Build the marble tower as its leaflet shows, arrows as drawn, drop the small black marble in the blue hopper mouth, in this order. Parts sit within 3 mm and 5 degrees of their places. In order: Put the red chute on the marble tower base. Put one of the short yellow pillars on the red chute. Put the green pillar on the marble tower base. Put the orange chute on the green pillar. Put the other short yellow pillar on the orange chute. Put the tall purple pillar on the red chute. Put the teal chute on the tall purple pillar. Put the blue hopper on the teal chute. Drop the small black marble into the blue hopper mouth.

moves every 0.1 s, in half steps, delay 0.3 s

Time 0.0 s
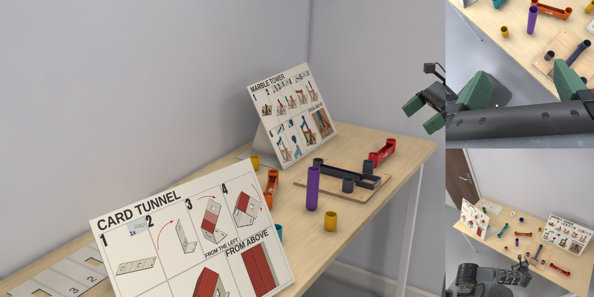C522 R629622601423563489475486596094e664545535

hold
B505500499
B518500495
B533500490
B545499486
B548499485
B544499487
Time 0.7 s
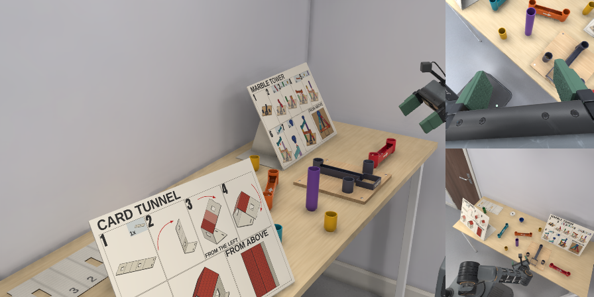C522 R624622605423563491477486596094e658545540

B535500491
B519500496
hold
hold
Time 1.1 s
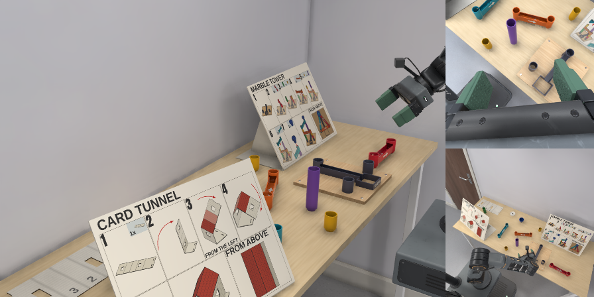C522 R613622617423563493481486597094e647545549

hold
hold
hold
R502500500
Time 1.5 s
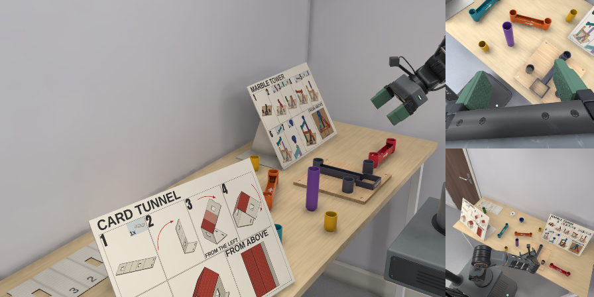C522 R611622619422563494481486597094e643545552

R503504509500508500500
R505510519498516500496
R511518536498528500500
R514524553498542500485
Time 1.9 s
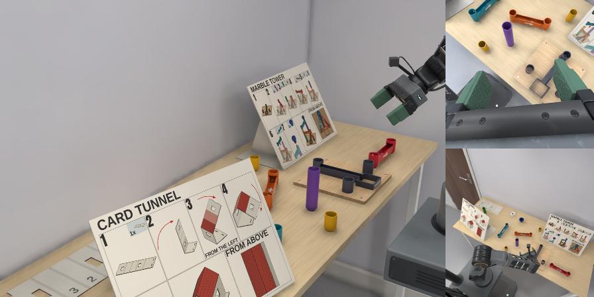C522 R611623620422563496483486598094e643545552

R520532564496554497500
R525538573495562495478
R526540577493566495500
R526538577493566493480
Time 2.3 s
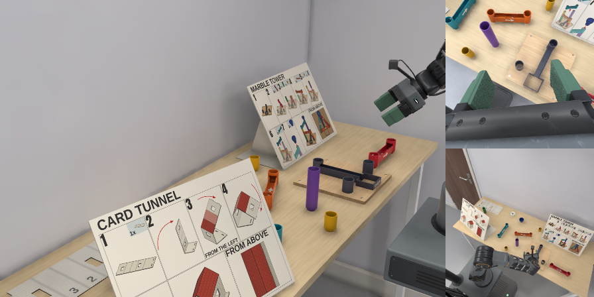C522 R614628630425563517513489599079e644546555

R529538575493564495500
R529540575492564497489
R529540575492564497500
R531540576492566499500
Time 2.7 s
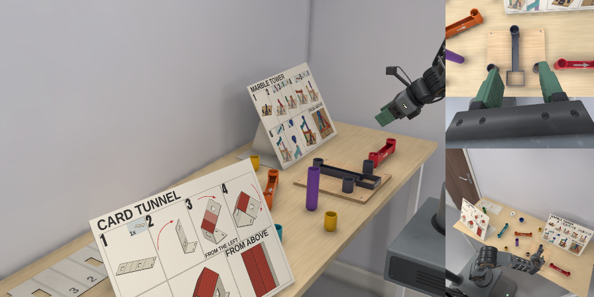C522 R620636646440567543553493584050e644548559

R531540576494566501500
R531540576496564501500
R531538574496564501500
R531538574498564502500
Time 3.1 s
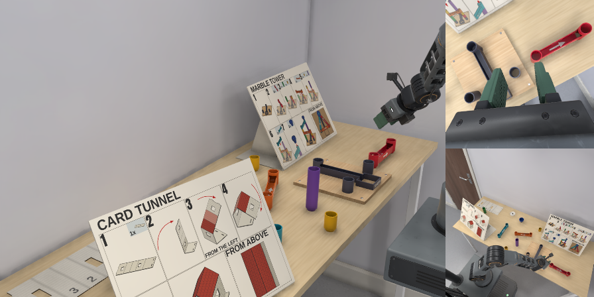C522 R627646665470571563590498544043e641554570

R531538576500564502500
R531538576500564500500
R531536576502562498500
R529538571505560497500
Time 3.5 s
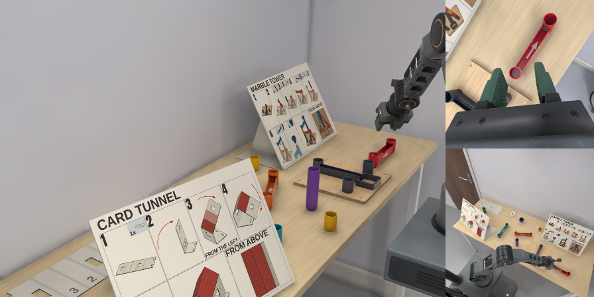C522 R633654679497573568600500503043e638561579

R527536563507552497500
R522534554507542495500
R516526537507528497500
R511520522504514499500
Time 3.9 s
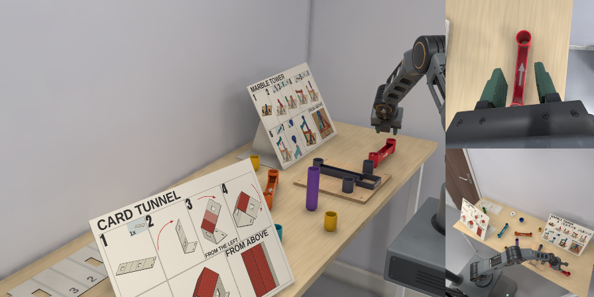C522 R640663695529572563591501458043e634577593

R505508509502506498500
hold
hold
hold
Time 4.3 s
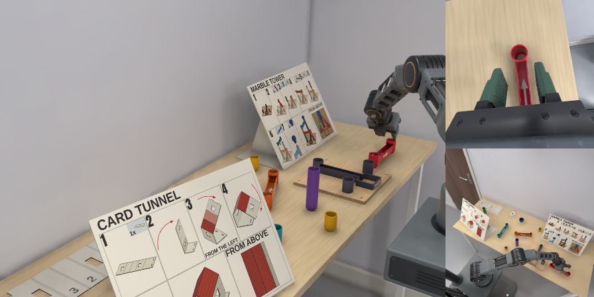C522 R644669702541570559581501442043e632592600

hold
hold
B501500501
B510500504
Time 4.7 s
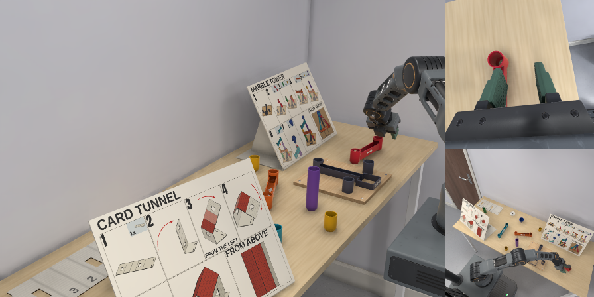C522 R643669702541569559581501442043e632592600

B525500511
B538501517
B543501519
B538501515
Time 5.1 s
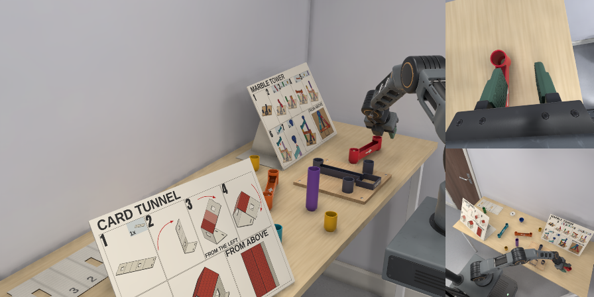C522 R637668705540569560582501443043e626592603

B525500510
B510500503
hold
hold
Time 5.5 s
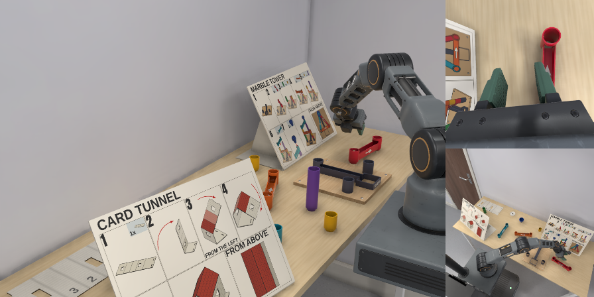C522 R613669713538569561585500448043e609592610

hold
hold
hold
R510498498500504500500
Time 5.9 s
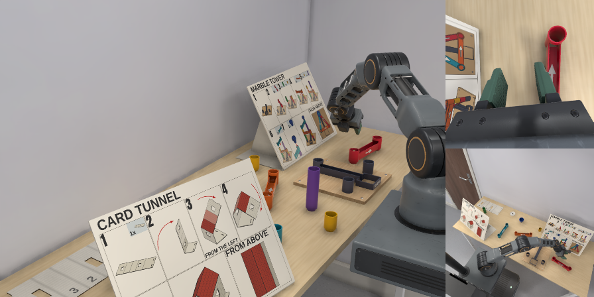C522 R614669713538569561585501447043e609592610

R523496494500508500500
R540494490500512500500
R555496486500516500500
R561498487500518500500
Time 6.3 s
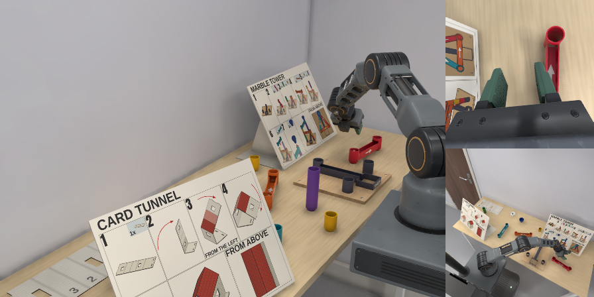C522 R615668712539569561584501446043e609591610

R558500491500518500500
R539506496500512500500
R524508500500506500500
R510504502
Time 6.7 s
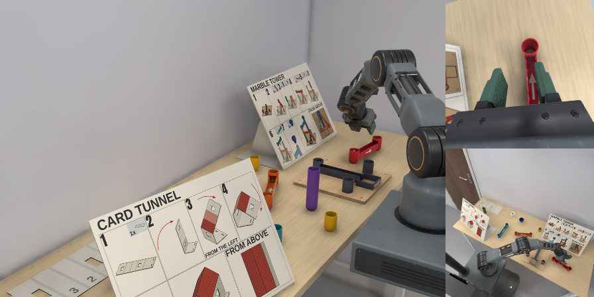C522 R629668710546570555576501435043e614590610

hold
hold
R502514502
R504528503
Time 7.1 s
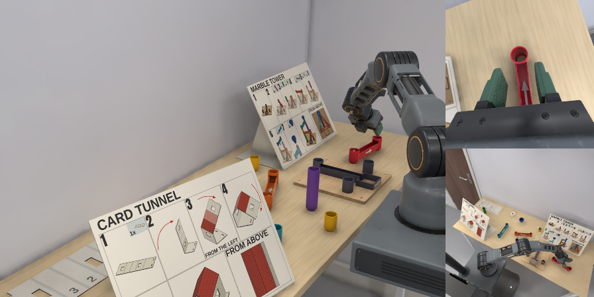C522 R632669710548570553574501433043e615591611

R505546505
R505556507
R505552507
R505540505
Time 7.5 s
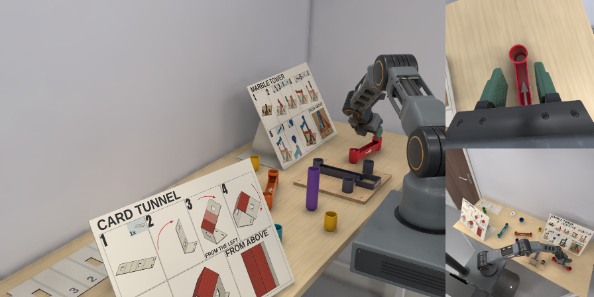C522 R633675711548570553574501433043e615595612

R504524503
R500514500
R498506500
hold
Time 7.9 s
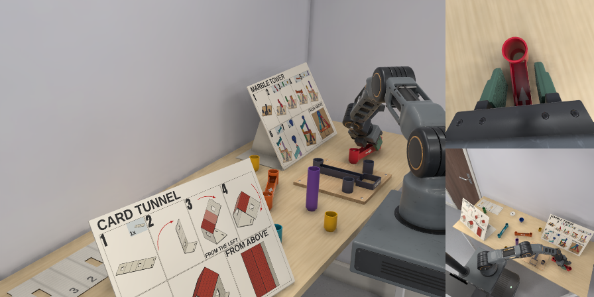C522 R634684712548570553574501432043e616603615

hold
R500498500500502500460
R500498500500502500460
R500500500500500500460
R500500500500500500460
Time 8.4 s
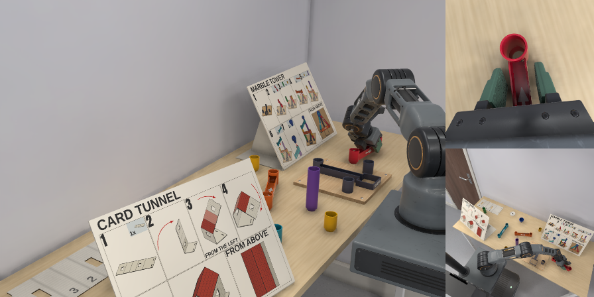C522 R634685712548570553574501433043e616604615

hold
R500500500
hold
hold
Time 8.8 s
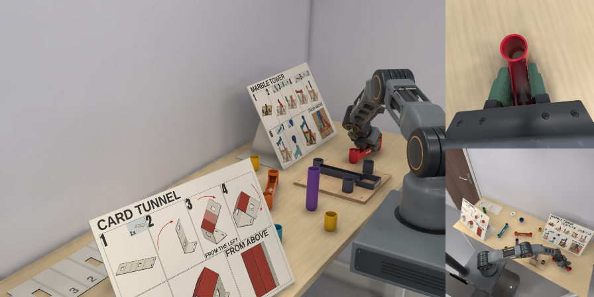C522 R634685712548570553573501432025e616604615

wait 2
R500492500
R500480498500498500500
R497468495498490500500
R491460493498482502500
R483456489495468503500
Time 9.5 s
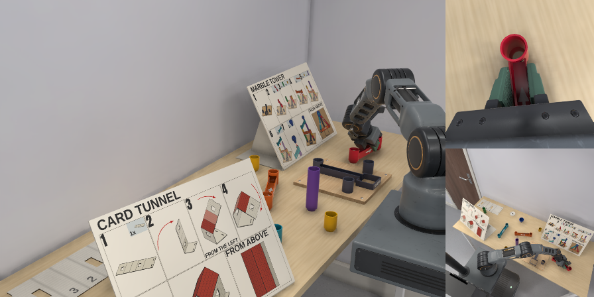C522 R634683712548570553574501432024e616602614

R476458482493456503500
R471464477495446503500
R469468475497438504500
R468472473498436502500
